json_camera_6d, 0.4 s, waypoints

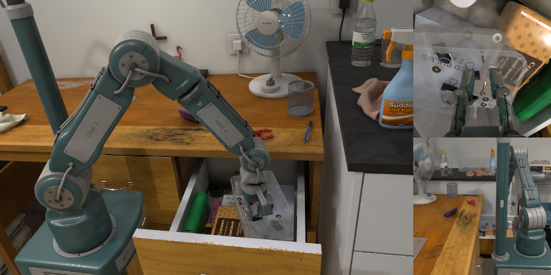R 132 210 988, 9 84 54, -96 21 -18, 18. Camera 1514, -11 -85 -51
{"arm": {"position": [0.132, 0.210, 0.988], "rotation": [0.265, 0.501, -0.824, -0.960, 0.213, -0.179], "gripper": 0.018}}

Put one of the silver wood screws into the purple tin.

{"arm": {"position": [0.137, 0.256, 1.018], "rotation": [0.269, 0.504, -0.821, -0.959, 0.224, -0.177], "gripper": 0.018}}
